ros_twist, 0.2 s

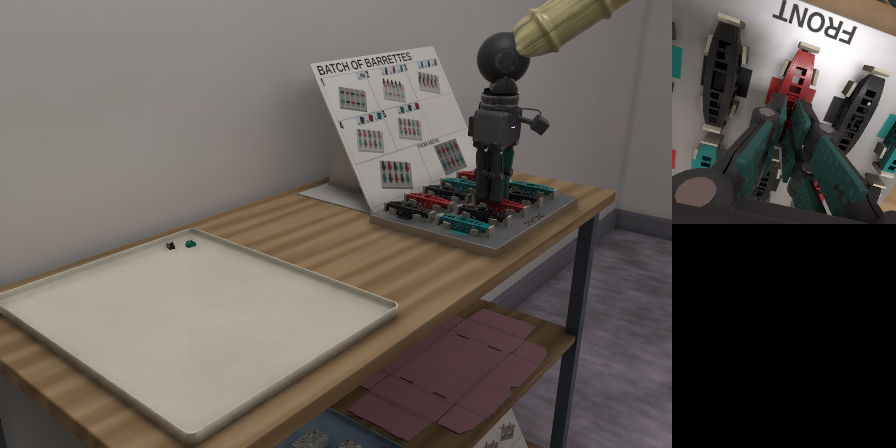R 559 -536 54, 0 0 -100, 9 100 0, 9. Base. Camera 157 535 411, 53 -77 -35, -82 -57 -1

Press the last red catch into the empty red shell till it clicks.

twist: {linear: {x: 0.000, y: 0.000, z: 0.000}, angular: {x: 0.00, y: 0.00, z: 0.00}}
gripper: {position: 0.000}
cmd_vel: {linear: {x: 0.000, y: 0.000}, angular: {z: 0.00}}
